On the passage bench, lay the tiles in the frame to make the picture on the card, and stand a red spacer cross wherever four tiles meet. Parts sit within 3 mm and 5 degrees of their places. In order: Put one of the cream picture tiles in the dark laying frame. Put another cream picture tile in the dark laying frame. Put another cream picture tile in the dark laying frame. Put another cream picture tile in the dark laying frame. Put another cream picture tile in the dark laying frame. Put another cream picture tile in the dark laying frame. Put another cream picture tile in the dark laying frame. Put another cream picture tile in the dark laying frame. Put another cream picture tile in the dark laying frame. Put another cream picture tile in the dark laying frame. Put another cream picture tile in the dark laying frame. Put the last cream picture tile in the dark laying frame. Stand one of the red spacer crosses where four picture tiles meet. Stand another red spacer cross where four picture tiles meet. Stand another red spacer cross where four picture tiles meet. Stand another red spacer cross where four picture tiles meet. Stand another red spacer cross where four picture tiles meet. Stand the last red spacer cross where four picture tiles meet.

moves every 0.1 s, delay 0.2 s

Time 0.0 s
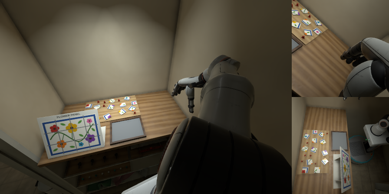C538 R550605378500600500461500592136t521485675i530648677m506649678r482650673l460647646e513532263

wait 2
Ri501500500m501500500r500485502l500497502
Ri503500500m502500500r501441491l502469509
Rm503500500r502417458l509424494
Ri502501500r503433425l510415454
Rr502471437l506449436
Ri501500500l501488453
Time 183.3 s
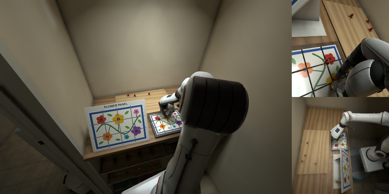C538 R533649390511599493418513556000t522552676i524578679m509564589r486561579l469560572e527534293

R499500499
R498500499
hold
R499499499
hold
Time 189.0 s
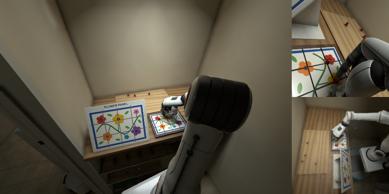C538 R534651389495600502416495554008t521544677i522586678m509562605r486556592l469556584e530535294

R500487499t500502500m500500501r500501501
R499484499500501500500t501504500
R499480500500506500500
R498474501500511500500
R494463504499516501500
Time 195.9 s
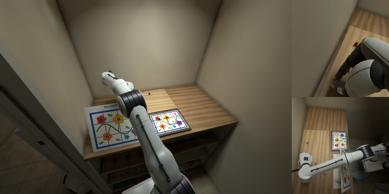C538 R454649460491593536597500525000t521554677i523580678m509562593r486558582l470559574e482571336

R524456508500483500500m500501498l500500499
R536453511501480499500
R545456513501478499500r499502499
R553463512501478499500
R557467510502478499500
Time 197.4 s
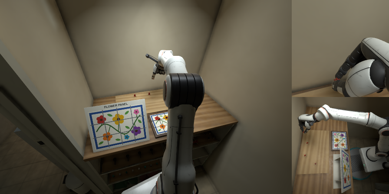C538 R516609463467592519531492595000t521554677i523580678m510564589r485561579l469559572e524543315

R537501472502484501500
R534502467502483501500
R533505460502481501500
R531509454502479501500
R528513448501478502500
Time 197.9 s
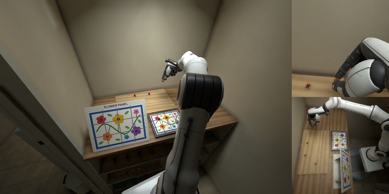C538 R536609448462592513501487599000t521554677i523580678m510564589r485561579l469559572e533541309

R523517445500477502500
R518521443500476502500
R513525444499476502500
R508529446499476502500
R504536449498476502500
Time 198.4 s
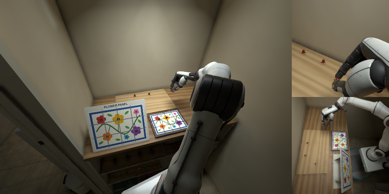C538 R548618420459591502461481590000t521554677i523580678m510564589r485561579l469559572e541541305

R501541454498476502500
R499542465497477502500
R499539478497481502500
R498533488497485501500
R498524494498489501500
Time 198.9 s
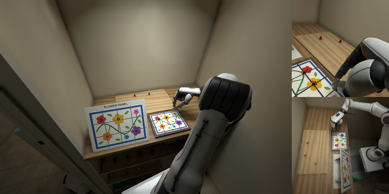C538 R550638396460590486429479567000t521554677i523580678m510564589r485561579l469559572e548546312

R498514497498493501500
R499505498499496500500
hold
hold
hold
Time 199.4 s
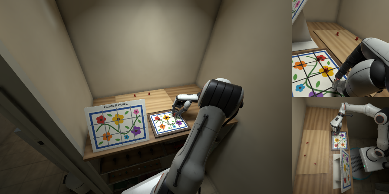C538 R550647393461590479420479556000t521554677i523580678m510564589r485561579l469559572e551550317

hold
hold
R498500499
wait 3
R499501500499501500500
R498502500
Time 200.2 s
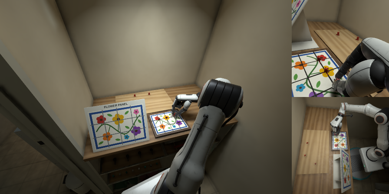C538 R550647393462590478420479556000t521554677i523580678m510564589r485561579l469559572e551550317

R498503500
R498503500499500499500
R498503500
R499502500
hold
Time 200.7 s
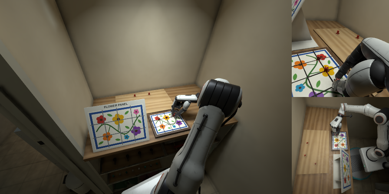C538 R549649393462589477420481557000t521554677i523580678m510564589r485561579l469559572e551551318

R500501499t502512496i502486495
hold
hold
R500499499
R500498499
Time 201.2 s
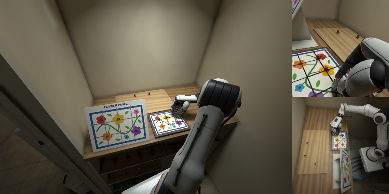C538 R549649394462589477420481557000t522554677i523580678m510564589r485561579l469559572e551551318

R501498498501499501500
R501499497501499502500
R500500497
R499501498
R500500499
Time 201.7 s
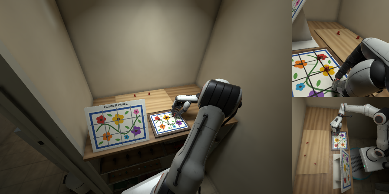C538 R549649393461589477420479556000t522554677i523579678m510564589r485561579l469559572e552551318

hold
R501499500
hold
hold
hold
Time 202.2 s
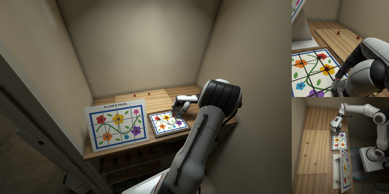C538 R550649393461589477420479556000t522554677i523579678m510564589r485561579l469559572e552552319

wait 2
R499498499
hold
R499500499
R499501499
hold
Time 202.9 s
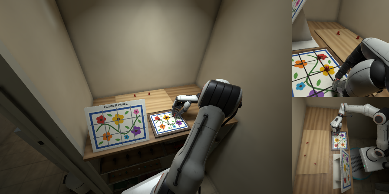C538 R550649393461589477420479556000t522554677i523579678m510564589r485561579l469559572e552552318

hold
R499498499
R499496499499500499500
R498496501497500495500
R496497502494500490500
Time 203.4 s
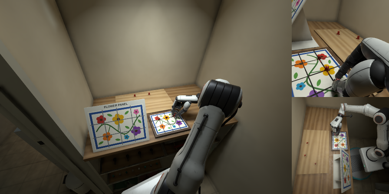C538 R550649393461589477420480556000t522554677i523579678m510564589r485561579l469559572e552551318

R494498502492500487500
R494499502493500486500
R495499502493499486500
R495498502493499487500
R496498501
